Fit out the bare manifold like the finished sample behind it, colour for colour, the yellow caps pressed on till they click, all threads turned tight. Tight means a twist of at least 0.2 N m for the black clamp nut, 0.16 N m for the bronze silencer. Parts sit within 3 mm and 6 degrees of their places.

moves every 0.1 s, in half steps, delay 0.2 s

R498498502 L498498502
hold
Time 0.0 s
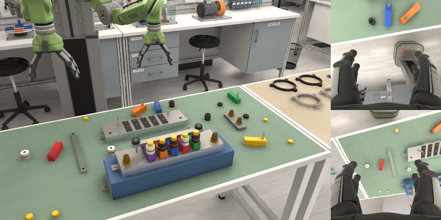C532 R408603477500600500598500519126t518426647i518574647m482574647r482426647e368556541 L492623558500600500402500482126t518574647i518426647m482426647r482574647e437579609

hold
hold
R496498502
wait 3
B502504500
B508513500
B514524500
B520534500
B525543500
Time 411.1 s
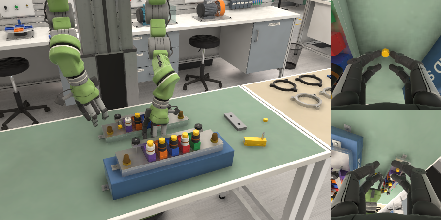C532 R447628448518597517433500574026t518479647i518521646m482521647r482479647e411584509 L491665466478597490543500410017t518515646i518483646m482482646r482516647e497603549

Lm500504501r500495500
Lm500505500r500495500
Lm500506500r500495500
Lm500506500r500496500
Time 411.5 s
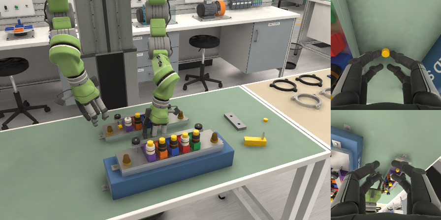C532 R447628448518597517433500574026t518479647i518521646m482521647r482479647e411584509 L491665466478597490543500410017t518515647i518483646m482487647r482510647e497603549

Lm500506500
Lt500494498i500507498m500507496r500492496
Lt500489496i500515495m500514492r500484492
Lt500485494i500521491m500519488r500479488
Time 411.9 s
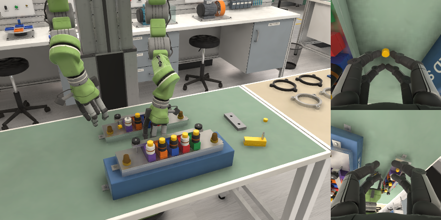C532 R447628448518597517433500574026t518479647i518521646m482521647r482479647e411584509 L491665466478597489543500410017t518516647i518483646m482492648r482506647e497603549

L500492502i500520492m500519490
L500476500t500491497i500513495m500513494r500486493
L496452504500492500500t500495498i500508497m500508496r500491496
L493430517500478500500
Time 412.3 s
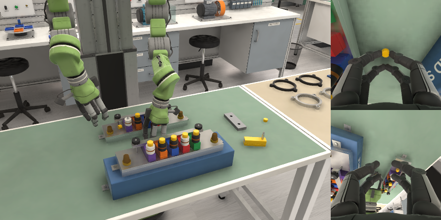C532 R447628448518597517433500574026t518479647i518521646m482521647r482479647e411584509 L491665466478597490543500410013t518513646i518485646m482494646r482504646e497603549

L488424529500456500500t500494498i500509497m500509496
L483434541500434500500t500492497i500511496m500512495r500488494
L482444549500420502500t500491496i500513495m500514494r500486493
L482448551500416502500t500489495i500515494m500515492r500485492
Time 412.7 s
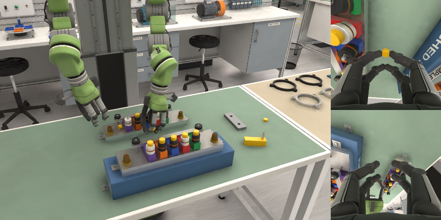C532 R447628448518597517433500574026t518479647i518521646m482521647r482479647e411584509 L490654468480597486554500416014t518514646i518484646m482493646r482504646e496601554

L484458549500424502500t500488495i500517493m500517491r500483491
L487472541500436500500t500487495i500519492m500519490r500481490
R500500500 L492488529500456500500
L495506512502480502500
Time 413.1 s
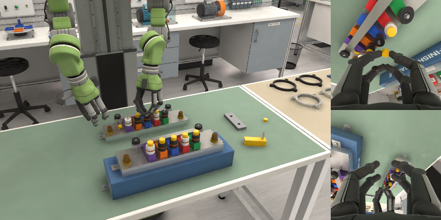C532 R447628448518597517433500574026t518479647i518521646m482521647r482479647e411584509 L487641478490597477592500460013t518513646i518484646m482493646r482504646e496597569

L498514504t500490496i500516494m500516493r500484492
L500510502500500500500t500494497i500510496m500510495r500490495
Lt500495498i500508497m500508497r500492496
hold
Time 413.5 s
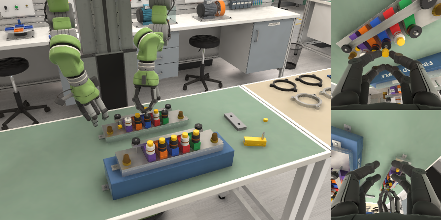C532 R447628448518597517433500574026t518479647i518521646m482521647r482479647e411584509 L486640482496597476599500485012t518513646i518484646m482494646r482504646e496596572

L498500502
hold
hold
hold
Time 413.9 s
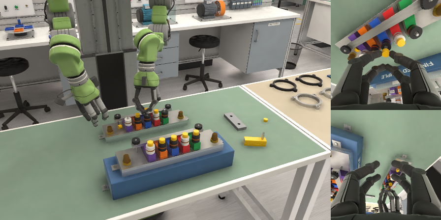C532 R447628448518597517433500574026t518479647i518521646m482521647r482479647e411584509 L486641482496597475599500485014t518514646i518484646m482493646r482505646e497596573

L500500502
L502502504
L502504504
L500506502
L500508502
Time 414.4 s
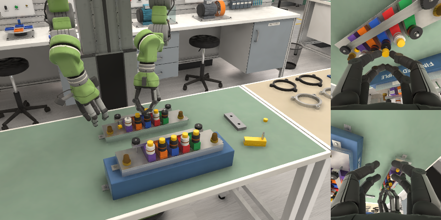C532 R447628448518597517433500574026t518479647i518521646m482521647r482479647e411584509 L486642483496597475599500485014t518514646i518484646m482493646r482505646e496596573

L500508502
L500510502
L498510502
L498506502
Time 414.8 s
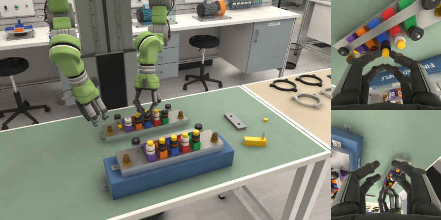C532 R447628448518597517433500574026t518479647i518521646m482521647r482479647e411584509 L486644482496597475599500485014t518514646i518484646m482493646r482505646e497596573

L500502502
hold
hold
Lt500496498i500506498m500506497r500493497
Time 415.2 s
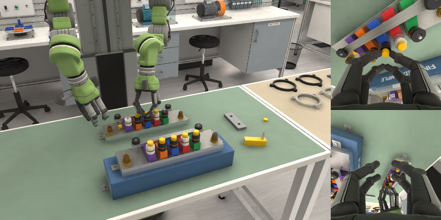C532 R447628448518597517433500574026t518479647i518521646m482521647r482479647e411584509 L486645483496597475599500485014t518514646i518484646m482493646r482505646e497597573

Lt500499499i500502499m500502499r500498499
Lt500501500i500499500m500499500r500501500
Lt500501500i500499500m500499500
Lt500502500i500498500m500498500r500502500
Lt500503500i500498500m500498500r500502500
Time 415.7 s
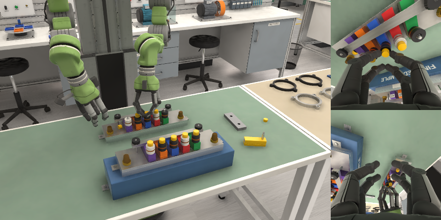C532 R447628448518597517433500574026t518479647i518521646m482521647r482479647e411584509 L486645483496597475599500485017t518515646i518482646m482491647r482506647e497597573

Lt500506500i500494500m500493500r500507500
Lt500507500i500493500m500488500r500515500
Lt500504500i500495500m500489500
Li500499500
L498496502i500502500
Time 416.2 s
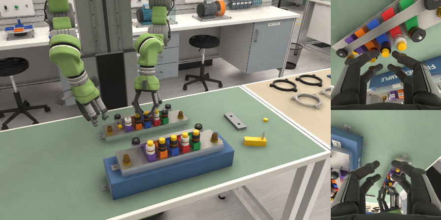C532 R447628448518597517433500574026t518479647i518521646m482521647r482479647e411584509 L486645483496597475599500485029t518522646i518477646m482484647r482515646e497597573

L498482502
L504466500
L524450494500498500500
L547444489500494500500
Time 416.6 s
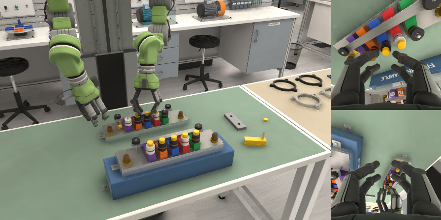C532 R447628448518597517433500574026t518479647i518521646m482521647r482479647e411584509 L486643483496597475599500485029t518522646i518477646m482479647r482522646e497596573

L577468482500492500500
L598498475502490500500
L606510472500488500500
L608512474500488498500
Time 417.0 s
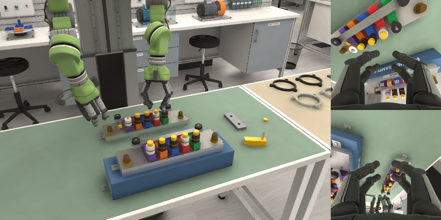C532 R447628448518597517433500574026t518479647i518521646m482521647r482479647e411584509 L499634479497597475599501490028t518522646i518478646m482478647r482522646e496594569

L608512474500490498500
L606512474500490498500
L609512478500488498500
L609512484498486498500
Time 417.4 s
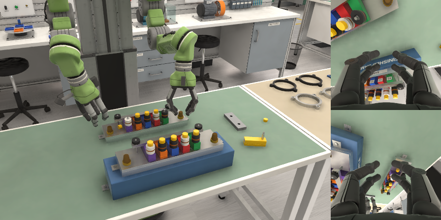C532 R447628448518597517433500574026t518479647i518521646m482521647r482479647e411584509 L519637473498597476600501497028t518522646i518478646m482478647r482522646e498595560

L610514498498486498500
L609516510500486496500
L608518522500484496500
L605518534500484498500
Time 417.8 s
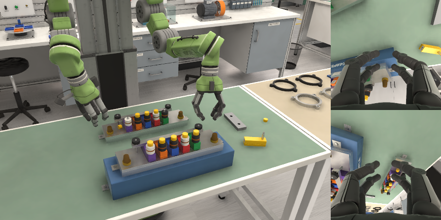C532 R447628448518597517433500574026t518479647i518521646m482521647r482479647e411584509 L546640470501597475600501507028t518522646i518478646m482478647r482522646e505595550

L602518545500484498500
L598516551500484498500
L596518553500482498500
L596518553500482498500
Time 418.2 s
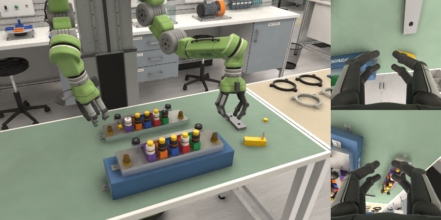C532 R447628448518597517433500574026t518479647i518521646m482521647r482479647e411584509 L569644478504597476598501519028t518522646i518478646m482478647r482522646e513595547

L598518555500484498500
L598518555500484498500
L596518553500484498500
L594516551502484498500
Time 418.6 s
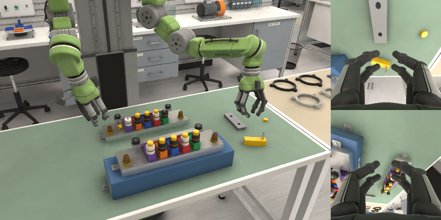C532 R447628448518597517433500574026t518479647i518521646m482521647r482479647e411584509 L591648489507597476595501531028t518522646i518478646m482478647r482522646e522594547

L584516548502486498500
L569516539500488498500
L542516523500492496500
L515516509
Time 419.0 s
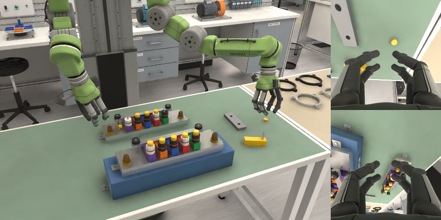C532 R447628448518597516433500574026t518479647i518521646m482521647r482479647e411584509 L611652500509597477591501541028t518522646i518478646m482478647r482522646e534592547

L498512502
L496504500
Le502508496
hold
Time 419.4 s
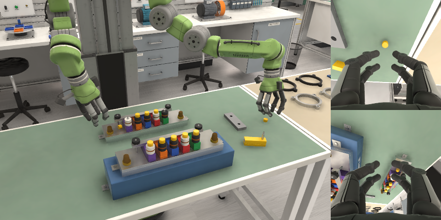C532 R447628448518597516433500574026t518479647i518521646m482521647r482479647e411584509 L615655502511597478590500543028t518522646i518478646m482478647r482522646e538592547

L500498500
hold
hold
hold
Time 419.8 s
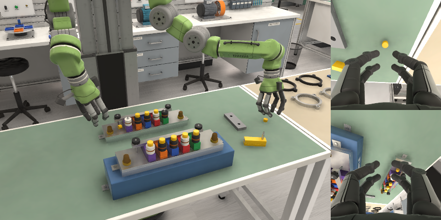C532 R447628448518597517433500574026t518479647i518521646m482521647r482479647e411584509 L615656502511597478590500543028t518522646i518478646m482478647r482522646e537592547

hold
L496498500
L494496500
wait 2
L498498500
hold
